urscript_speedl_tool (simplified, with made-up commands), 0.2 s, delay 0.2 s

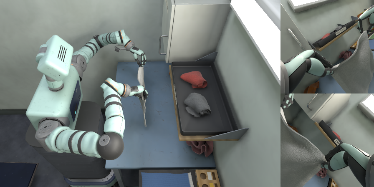R -3 761 601, 33 94 8, 91 -34 22, 0, tips 12 30 105, 18 43 106, 4 42 106. L -11 759 844, 20 89 -40, -90 32 28, 0, tips 12 -30 105, 18 -43 106, 3 -42 106. Base. Camera 1072, -2 77 63, 100 2 0

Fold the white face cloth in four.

right: speedl(in_tool([0.000, -0.008, 0.026, 0.00, 0.00, 0.00]), a=5)
right: rq_move(255)
right: set_thumb([0.000, 0.000, 0.000])
right: set_index([0.000, 0.000, 0.000])
right: set_middle([0.000, 0.000, 0.000])
left: speedl(in_tool([-0.009, 0.008, 0.026, 0.00, 0.00, 0.00]), a=5)
left: rq_move(255)
left: set_thumb([0.000, 0.000, 0.000])
left: set_index([0.000, 0.000, 0.000])
left: set_middle([0.000, 0.000, 0.000])
set_base([0.000, 0.000, 0.00])
